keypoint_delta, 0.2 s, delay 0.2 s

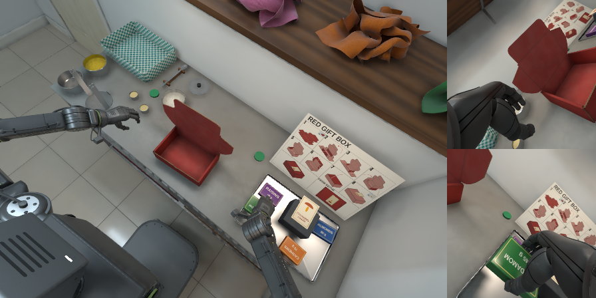R 201 837 129, 0 100 0, 58 0 81, 59, tips 13 5 105, 18 77 105, 3 77 105, -10 77 102, -23 73 91. L -301 778 441, 21 96 16, -78 26 -57, 36, tips 13 -15 104, 18 -63 105, 3 -64 106, -10 -64 102, -23 -66 92. Base. Camera 967, 8 91 41, 100 -8 0

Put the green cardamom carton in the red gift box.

R438491565528500502472501497t500516499i500491500m500495500r500498500 L500500501496502496503499502t500500501i500500500m500500500r500500500l500500500 B500500500
